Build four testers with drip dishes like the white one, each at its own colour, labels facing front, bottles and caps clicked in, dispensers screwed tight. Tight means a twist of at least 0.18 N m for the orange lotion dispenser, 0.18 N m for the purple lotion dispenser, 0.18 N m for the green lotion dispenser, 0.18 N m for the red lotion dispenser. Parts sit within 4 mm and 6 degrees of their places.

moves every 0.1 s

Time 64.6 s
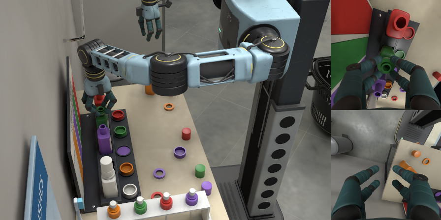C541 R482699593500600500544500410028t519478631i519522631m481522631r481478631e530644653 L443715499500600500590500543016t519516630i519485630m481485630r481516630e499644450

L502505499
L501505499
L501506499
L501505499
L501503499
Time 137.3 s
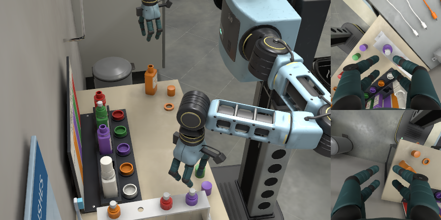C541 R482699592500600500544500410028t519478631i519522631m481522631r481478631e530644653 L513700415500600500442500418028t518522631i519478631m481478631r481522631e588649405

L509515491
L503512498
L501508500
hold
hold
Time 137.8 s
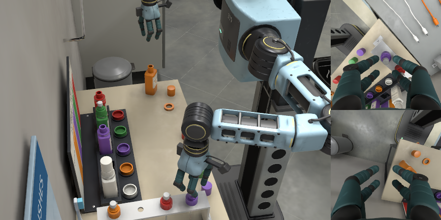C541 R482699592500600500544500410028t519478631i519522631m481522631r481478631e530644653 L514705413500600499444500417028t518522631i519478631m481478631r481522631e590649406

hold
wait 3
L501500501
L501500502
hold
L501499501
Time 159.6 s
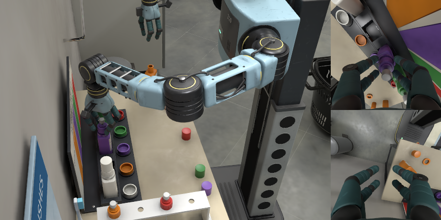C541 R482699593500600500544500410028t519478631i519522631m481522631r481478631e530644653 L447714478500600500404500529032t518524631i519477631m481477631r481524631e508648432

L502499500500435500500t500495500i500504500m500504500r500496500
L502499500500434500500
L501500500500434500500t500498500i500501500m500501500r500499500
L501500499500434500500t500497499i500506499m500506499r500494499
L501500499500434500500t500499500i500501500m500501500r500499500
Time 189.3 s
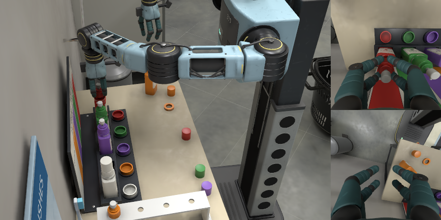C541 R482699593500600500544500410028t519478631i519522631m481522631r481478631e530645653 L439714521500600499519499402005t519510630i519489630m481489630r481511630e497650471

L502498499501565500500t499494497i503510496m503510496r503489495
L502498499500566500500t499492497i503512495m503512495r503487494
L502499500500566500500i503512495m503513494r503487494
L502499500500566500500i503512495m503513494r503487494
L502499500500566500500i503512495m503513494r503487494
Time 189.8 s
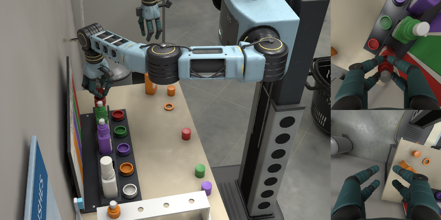C541 R482699593500600500544500410028t519478631i519522631m481522631r481478631e530645653 L439714521500600500419500441004t519509630i519489630m481489630r481511630e497650471

L502499499500566500500i503512495m503512494r503487494
L502499499500566500500i503512495m503512494r503487494
L502499499500566500500i504512495m504512494r503487494
L501498499500565500500t499494497i503510495m503511495r503489495
L501498499500554500500t499497499i501504498m501504498r501495498
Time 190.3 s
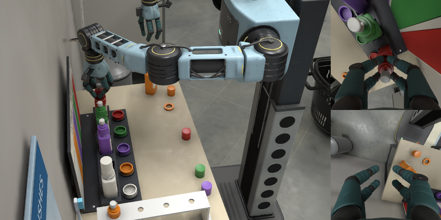C541 R482699593500600500544500410028t519478631i519522631m481522631r481478631e530645653 L439714521500600500408500540004t519509630i519489630m481489630r481511630e497650471

L502499499500538500500t500501500i500499500m500499500r500501500
L502499499500514500500t500503500i500497500m500497500r500503500
L502498499500492500500t500505500i500496500m500496500r500505500
L501498499500468500500t499513500i500489500m500489500r500511500
L501498499500450500500t499514501i500488501m500488501r500512501
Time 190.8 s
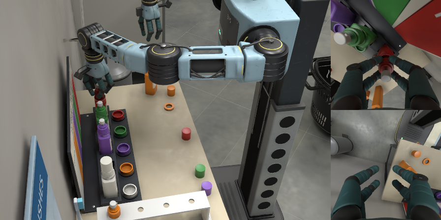C541 R482699593500600500544500410028t519478631i519522631m481522631r481478631e530645653 L439714521500600499419501559012t519513630i519485630m481485630r481515630e497650471

L501499499500439500500i500492501m500493501r500509501
L502499499500435501500t500499501i500501501m500501501r500499501
L502499499500434501500t500496499i500505499m500505499r500495499
L502499499500434501500t500498500i500502500m500502500r500498500
L501500499500434500500t500498499i500503499m500503499r500497499
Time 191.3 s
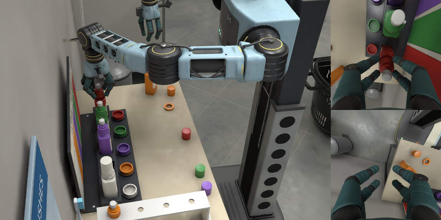C541 R482699593500600500544500410028t519478631i519522631m481522631r481478631e530645653 L439713521500600499409500458026t519521631i519480631m481480630r481521631e497650470

L501500499500434500500t500494499i500509498m500509498r500492498
L502500499500434500500t500499500i500501500m500501500r500499500
L502499499500434500500t500496500i500506499m500506499r500494499
L501499499500434501500t500501501i500497501m500496501r500502501
L501499499500435501500t500498501i500501501m500500501r500499501
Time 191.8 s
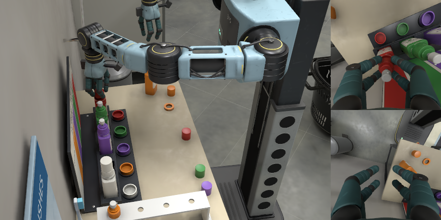C541 R482699593500600500544500410028t519478631i519522631m481522631r481478631e530645653 L439714521500600499491499400017t519518630i519485630m481485630r481516630e497650471

L502499499500445501500t500496500i500502501m500502501r500498501
L502499499501460500500t500495500m500503501
L502500499501484500500t500495500i500504500m500504500r500496500
L501500499500507500500t500496500i500504500m500504500r500501500
L501500499500532500500t500499499i500503499m500503499r500498499
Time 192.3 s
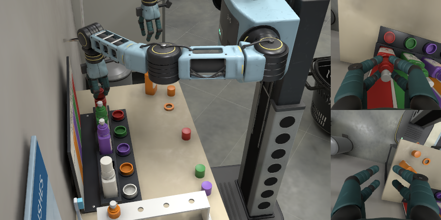C541 R482699593500600500544500410028t519478631i519522631m481522631r481478631e530645653 L439714521500600500540500408010t519513631i519486631m481486631r481515631e497650471

L502500499500550500500t500496498i500508497m500509497r500491497
L502500499500561500500t500492496i500513494m500514494r500485494
L502500499500565500500t500491496i500514493m500514493r500485493
L502500499500566500500i500513494m500513494r500486494
L502499499500566499500
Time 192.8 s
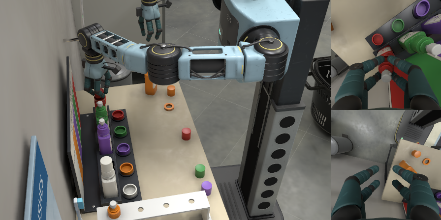C541 R482699593500600500544500410028t519478631i519522631m481522631r481478631e530645653 L439714521500600500452500412005t519511630i519490630m481490630r481512630e497650470

L501499499500566499500
L501499500500566500500
L502499499500566500500
L502499499500566500500
L502499499500566500500
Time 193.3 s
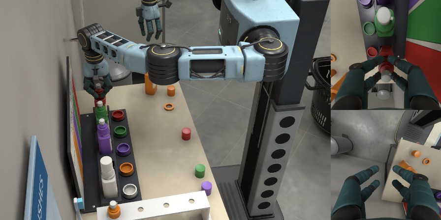C541 R482699593500600500544500410028t519478631i519522631m481522631r481478631e530645653 L439714521500600499400500497005t519510629i519490630m481490630r481512630e497651471

L502499499500565500500r500487495
L502499499500555500500t499496498i500508496m500508496r500491496
L501499499500540500500t499504500i500498499m500498499r500501499
L501498499500516500500t499511501i500489501m500489501r500510501
L502498499500493500500t500512502i500488502m500488502r500511502
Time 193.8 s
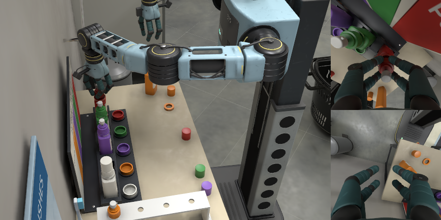C541 R482699593500600500544500410028t519478631i519522631m481522631r481478631e530645653 L439714521500600499424501565012t519515630i519487629m481487630r481514630e497651471

L502498499500469500500t500511502i500488502m500488502r500511502
L501499499500450500500t500505501i500494501m500494501r500505501
L501499499500439501500t500501500i500498500m500498500
L501500499500435501500t500496500i500504500m500504500r500496500
L502500498500434501500t500496499i500505499m500505499r500495499
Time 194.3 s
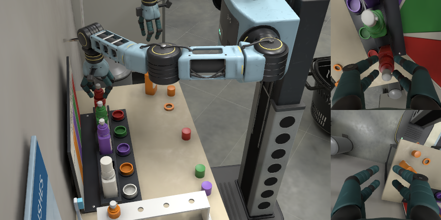C541 R482699593500600500544500410028t519478631i519522631m481522631r481478631e530645653 L439714521500600499400500498030t519523631i519477631m481477631r481523632e497650471

L502499499500434500500t500497500i500502500m500503500r500497500
L502499499500434500500t500497499i500504499m500505499r500495499
L501499500500434500500t500498500i500501500m500501500r500499500
L501499499500434501500t500497499i500505498m500505498r500494498
L501499499500434501500t500500501i500500501m500499500r500501500
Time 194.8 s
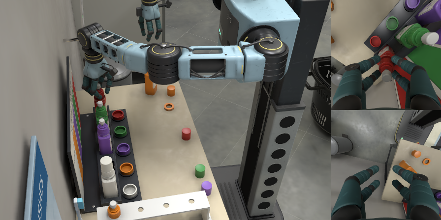C541 R482699593500600500544500410028t519478631i519522631m481522631r481478631e530645653 L439714521500600499452499412021t519519631i519482630m481482631r481518631e497650471

L502499498500434501500i500499501
L502499499501435500500t500498501i500501501m500501501r500498501
L502500499501445500500t500495500i500504501m500503501
L501500499500459500500t500494499i500505500m500504500r500496500
L501500499500476500500t500494500i500505500m500505500r500495500
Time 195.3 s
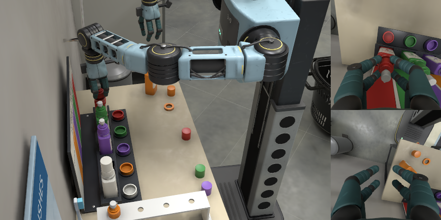C541 R482699593500600500544500410028t519478631i519522631m481522631r481478631e530645653 L439714521500600500540499408014t519515631i519485631m481484631r481515631e497650471

Lt500495500i500505500m500505500r500501500
Lt500499499i500503499m500502499r500498499
Lt500496498i500508497m500507497r500492497
Lt500492496i500513494m500512494r500485494
Li500513494m500513494
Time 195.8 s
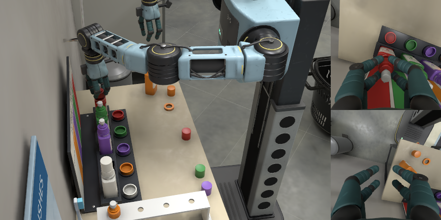C541 R482699593500600500544500410028t519478631i519522631m481522631r481478631e530645653 L439714521500600500548499413007t519511630i519488631m481488630r481512630e497650471

L502499499500508500500t500492497i500513495m500513495r500486495
L502499499500518500500i500513494r500487495
L502499499500535500500
L502499499500551500500t499492497i500514494m500513495r500486494
L502499499500561500500i500515493r500485493
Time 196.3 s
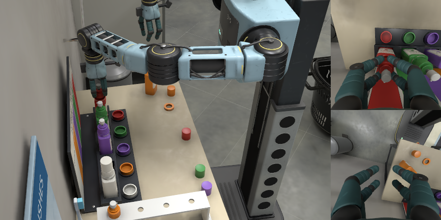C541 R482699593500600500544500410028t519478631i519522631m481522631r481478631e530645653 L439714521500600499512499401005t519510630i519489630m481489630r481511630e497651471

L502499499500565500500t499491496m500514494
L502499499500566500500
L501499499500566500500
L501499499500566500500
L502499500500566499500
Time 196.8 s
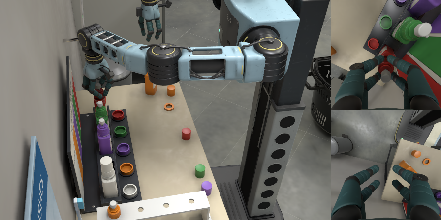C541 R482699593500600500544500410028t519478631i519522631m481522631r481478631e530645653 L439714521500600500421500439004t519510630i519489630m481489630r481511630e497651471

L502499500500566499500
L502499499500566500500
L502499499500566500500
L502499499500565500500i500515493
L502499499500555500500t499495497i500511495m500510495r500490495
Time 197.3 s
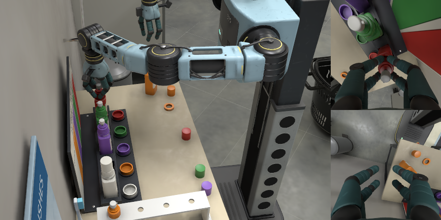C541 R482699593500600500544500410028t519478631i519522631m481522631r481478631e530645653 L439714521500600499407501537004t519509630i519489630m481489630r481511630e497651471

L502499499500540500500t499504500i500499499m500499499r500501499
L501499499500516500500t499512501i500490500m500490500r500510500
L501498499501493500500t500513502i500488501m500488501r500512501
L502498499501469500500t500512501i500487501m500487501r500512501
L502499498500450500500t500505501i500493501m500494501r500506501
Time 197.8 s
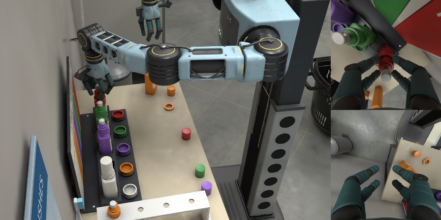C541 R482699593500600500544500410028t519478631i519522631m481522631r481478631e530645653 L439714521500600500415500553028t519523631i519479631m481479631r481522631e497651471

L501499499500439500500t500501500i500498500r500502500
L501499499500435500500t500496500i500504500m500503500r500496500
L501499499500434501500t500496499i500505499m500504499r500495499
L502500499500434501500t500497500i500502500m500502500r500498500
L502500499500434500500t500497499i500504499m500504499r500496499
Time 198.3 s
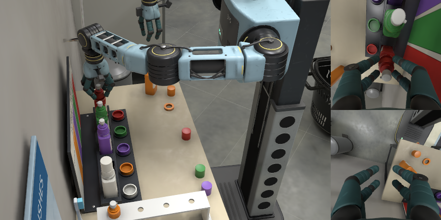C541 R482699593500600500544500410028t519478631i519522631m481522631r481478631e530645653 L439714521500600500410500457025t519521631i519480631m481479631r481520631e497651470

L502499499500434500500t500498500i500501500m500501500r500499500
L501499499500434500500t500497499i500505499m500504499r500496499
L501499499500434500500t500500501i500500501m500501501r500500501
L501499499500434500500t500497499i500504499m500504499r500496499
L502499499500435500500t500498501i500502501m500502501r500498501
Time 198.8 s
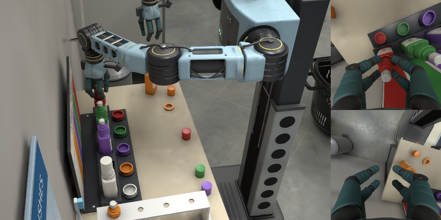C541 R482699593500600500544500410028t519478631i519522631m481522631r481478631e530645653 L439714521500600500481500402020t519519631i519482631m481482631r481518631e497651471

L502500499500445500500t500496500i500504500m500504500r500496500
L502500499500460500500t500496501i500504501m500503501r500497501
L501500499500484500500t500495500i500505500m500504500r500496500
L501500499500507500500t500495500m500504500r500501500
L502500499500532500500t500498499i500503499m500503499r500497499
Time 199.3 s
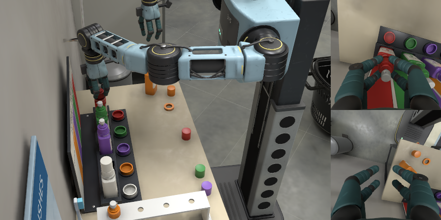C541 R482699593500600500544500410028t519478631i519522631m481522631r481478631e530645653 L439714521501600499540499408010t519513631i519487631m481486631r481514631e497651471

L502500499500550500500t500495497i500509496m500508496r500490496
L502500499500561500500t500492496i500514494m500513494r500485494
L501500499501565500500t500491496i500516493m500515494r500484494
L501499499501566500500i500514493r500486494
L502499499500566500500
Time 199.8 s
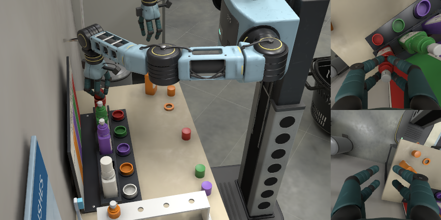C541 R482699593500600500544500410028t519478631i519522631m481522631r481478631e530645653 L439715521500600500453500412004t519510630i519490630m481490630r481512630e497651471

L502499499500566500500m500512494
L502499499500566500500i500513494
L502499499500566500500
L502499499500566500500
L502499499500566500500
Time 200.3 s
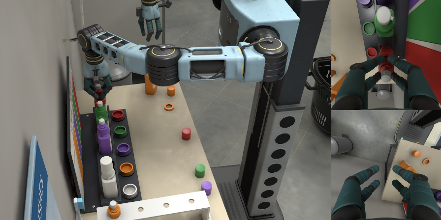C541 R482699593500600500544500410028t519478631i519522631m481522631r481478631e530645653 L439715521500600500400500497004t519510630i519490630m481490630r481512630e497651471

L502499500500565500500
L502499500500555500500t499496498i500509496m500508496r500490496
L502498499500541500500t499504500i500498499m500498499r500501499
L502498499500517500500t499511501i500489501m500489501r500510501
L501498499500493500500t499512501i500487501m500488501r500511501
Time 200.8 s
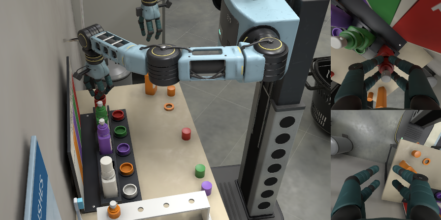C541 R482699593500600500544500410028t519478631i519522631m481522631r481478631e530645653 L439715521500600499425500566011t519514630i519487630m481487630r481515630e497651471

L501498499500468500500t500511501i500488501m500488502r500511501
L501499499500450500500t500505501i500494501m500494501r500506501
L501499499500439500500t500501500i500498500m500498500r500502500
L502500499500435501500t500497500i500504500m500504500r500496500
L502500499500434501500t500497499i500504499m500504499r500495499
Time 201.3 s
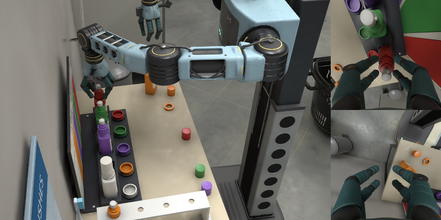C541 R482699593500600500544500410028t519478631i519522631m481522631r481478631e530645653 L439714521500600499400501508031t518524631i519477631m481477631r481524631e497651471

L502499498500434501500t500498500i500502500m500502500r500497500
L501499499500434500500t500497500i500504499m500504499r500495499
L501499499500434500500t500499500i500501500m500501500r500499500
L502500500500434500500t500497499i500505499m500505499r500495499
L502499499500434501500t500499500i500500501m500500501r500501500
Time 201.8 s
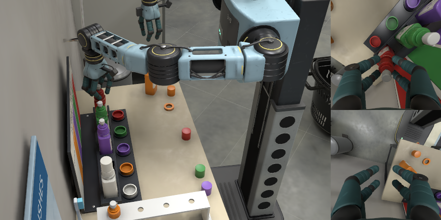C541 R482699593500600500544500410028t519478631i519522631m481522631r481478631e530645653 L439714521500600499452499412022t518520631i519481631m481481631r481518631e497651471

L502499499500434501500t500497500i500504499m500504499r500495499
L501499498501435501500t500494498i500509497m500509497r500490497
L501500499501445500500t500491497i500514495m500513495r500486495e501497501
L501500499501459500500t500491497i500513495m500513495r500486495
L501499499500476500500
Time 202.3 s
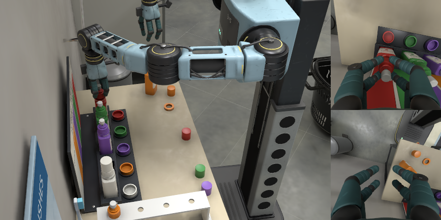C541 R482699593500600500544500410028t519478631i519522631m481522631r481478631e530645653 L439715521500600500540500408008t519513629i519489629m481488629r481511629e497650471

L502499499
Lt500498500i500505499m500505499r500495498
Lt500499500i500504499
hold
Li500505498m500505498
L501500499500508500500
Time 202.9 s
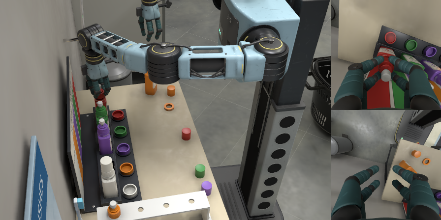C541 R482699593500600500544500410028t519478631i519522631m481522631r481478631e530645653 L439714521500600500548500412008t519513629i519489629m481488629r481511629e497650471

L501500499500518500500
L502500499500535500500
L502500499500550500500
L502500499500561500500t500497499i500506497m500506497r500492497
L501500499500565500500t500496498i500508496m500508496r500491496
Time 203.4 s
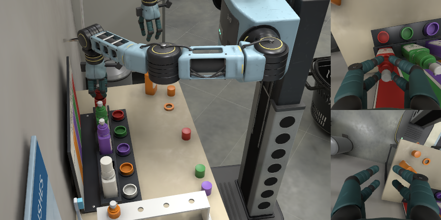C541 R482699593500600500544500410028t519478631i519522631m481522631r481478631e530645653 L439715521500600500502500400008t519513629i519489629m481489629r481512629e497650471

L501500499500566500500t500495498i500509496m500509496r500489495
L502500499500566500500
L502499499500566500500
L502499499500566499500
L502499500500566499500
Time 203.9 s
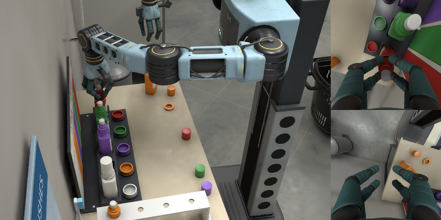C541 R482699593500600500544500410028t519478631i519522631m481522631r481478631e530645653 L439715521500600500410500457007t519512629i519489629m481489628r481511629e497651471

L502499500500566500500
L501499499500566500500
L501499499500565500500r500490496
L502499499500555500500t499499499i500505498m500505498r500493497
L502499499501540500500t499505501i500497501m500496501r500502500
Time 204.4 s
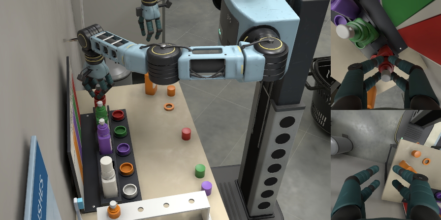C541 R482699593500600500544500410028t519478631i519522631m481522631r481478631e530645653 L439715521500600499415501553007t519512629i519489629m481489629r481511629e497651471

L502499499501516500500t499510502i500489502m500489502r500510502
L501499499500493500500t500510502i500488502m500488502r500511502
L501499499500469500500t500508502i500488502m500489502r500511502
L501499499500450500500t500503501i500495501m500495501r500506501
L502499499500439501500r500502500
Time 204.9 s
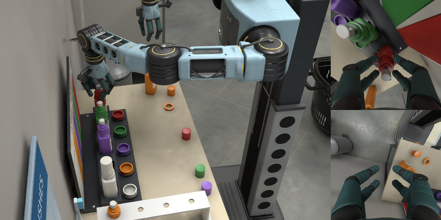C541 R482699593500600500544500410028t519478631i519522631m481522631r481478631e530645653 L439715521500600500411501546030t519523631i519477631m481477631r481522631e497651471

L502499499500435501500t500496500i500504500m500503500r500496500
L502499499500434500500t500496499i500505499m500504499r500495499
L501499499500434500500t500497500i500503500m500502500r500497500
L501500499500434500500t500496499i500504499m500504499r500496499
L501500499500434500500t500499500i500501500m500501500r500499500
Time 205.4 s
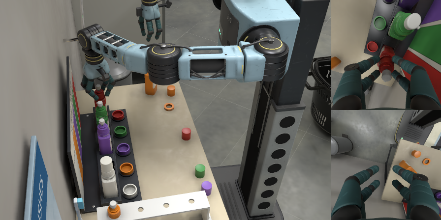C541 R482699593500600500544500410028t519478631i519522631m481522631r481478631e530645653 L439715521500600500420500439023t519519631i519480631m481480631r481519631e497651471

L502499499500434500500
L502499499500434500500
L502499499500434501500
L501499499500435501500t500497500i500503500m500502500r500497500
L501499499500445500500t500495500i500504500m500504500r500496500
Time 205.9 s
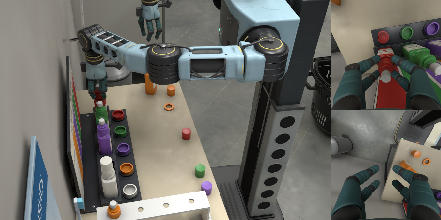C541 R482699593500600500544500410028t519478631i519522631m481522631r481478631e530645653 L439715521500600499512499401021t519518631i519481631m481481631r481518631e497650471

L501500499500460500500i500504500r500496500
L502500499500484500500t500495500i500504500m500504500r500496500
L502500499500507500500t500495500i500504500m500504500r500496500
L502500499500532500500i500504500m500501500r500501500
L501500499501550500500t500499500i500501500m500501500r500498500
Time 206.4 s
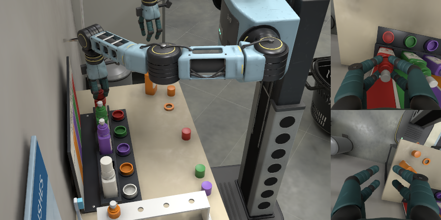C541 R482699593500600500544500410028t519478631i519522631m481522631r481478631e530645653 L439715521500600499529499404009t519512631i519486631m481485631r481514631e497651471

L501500499501561500500t500496498i500507497m500507497r500492497
L501500499500565500500t500492496i500513494m500513495r500485494
L502500499500566500500t500491496i500515493m500515494r500484493
L502499500500566500500
L502499499500566500500
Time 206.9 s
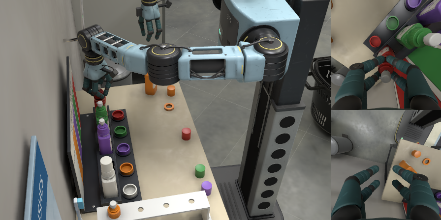C541 R482699593500600500544500410028t519478631i519522631m481522631r481478631e530645653 L439715521500600500436500424001t519507629i519490629m481487630r481513631e497651471

L502499499500566500500
L502499499500566500500i500511495
L502499499500566500500
L502499499500566500500
L502499499500565500500
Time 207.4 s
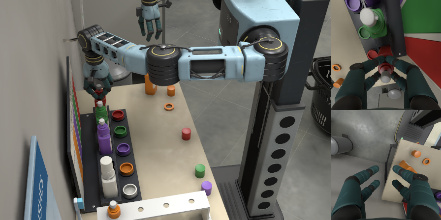C541 R482699593500600500544500410028t519478631i519522631m481522631r481478631e530645653 L439715521500600500401500517000t519507629i519491629m481487630r481513631e497651471

L502498499500555500500t499499499i500507497m500509496r500489495
L502498499500541500500t499508501i500497500m500500499r500499499
L501498499500517500500t499515502i500488502m500492501r500508501
L501498499500493500500t500515502i500486502m500490501r500510500
L502498499500468500500t500512501i500486501m500490501r500510500
